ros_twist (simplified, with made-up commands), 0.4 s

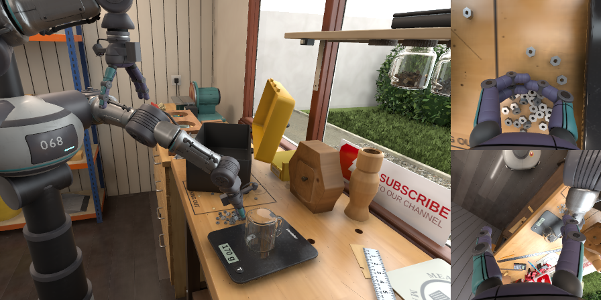R 325 23 357, 0 0 -100, 0 100 0, 83, tips 0 -50 96, 8 49 97, -8 49 97. L 471 272 1, 15 38 -91, 67 -72 -19, 0, tips 0 4 83, 8 -1 84, -8 -1 83. Camera 722 -346 462, -42 83 -37, 89 46 3

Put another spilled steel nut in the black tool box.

right_twist: {linear: {x: 0.000, y: 0.000, z: 0.000}, angular: {x: 0.00, y: 0.00, z: 0.00}}
right_gripper: {position: 0.083}
right_thumb: {thumb_x: 0.000, thumb_y: 0.000, thumb_z: 0.000}
right_index: {index_x: 0.000, index_y: 0.000, index_z: 0.000}
right_middle: {middle_x: 0.000, middle_y: 0.000, middle_z: 0.000}
left_twist: {linear: {x: -0.069, y: -0.039, z: 0.001}, angular: {x: 0.00, y: 0.00, z: 0.00}}
left_gripper: {position: 0.000}
left_thumb: {thumb_x: 0.000, thumb_y: 0.000, thumb_z: 0.000}
left_index: {index_x: 0.000, index_y: 0.000, index_z: 0.000}
left_middle: {middle_x: 0.000, middle_y: 0.000, middle_z: 0.000}
